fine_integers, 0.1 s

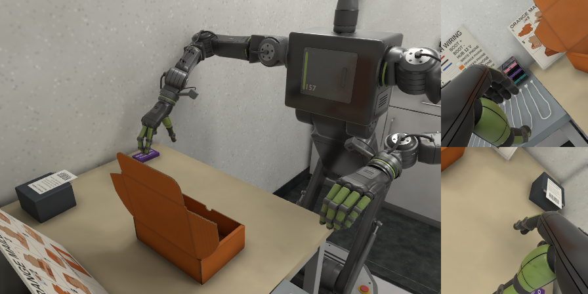R 424 -402 910, 0 1 -100, 100 -3 0, 96, tips 15 -12 123, 24 105 124, 6 106 125, -10 40 66, -21 40 59. L 458 223 941, 52 -10 -85, -83 16 -53, 52, tips 15 -14 124, 21 -80 125, 4 -81 125, -12 -81 122, -27 -83 109. Base. Camera 1034 439 1402, -66 -61 -44, -67 74 -2
42433,-40187,91008,-22516,-21827,-74,9600,1510,-1200,12303,2372,10536,12444,605,10637,12513,-975,4025,6561,-2145,3955,5943,45839,22270,94105,-17356,20931,-6016,5186,1469,-1364,12383,2087,-8026,12513,354,-8074,12509,-1206,-8076,12169,-2719,-8319,10891,0,0,0

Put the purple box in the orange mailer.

41227,-45815,91108,-22571,-21814,-87,9600,1517,-1221,12337,2374,10534,12449,601,10623,12549,-976,4028,6573,-2087,3961,5858,45846,22288,94118,-17371,20928,-6032,5185,1481,-1411,12387,2119,-7962,12513,357,-8080,12505,-1207,-8060,12167,-2726,-8321,10890,7,1,5
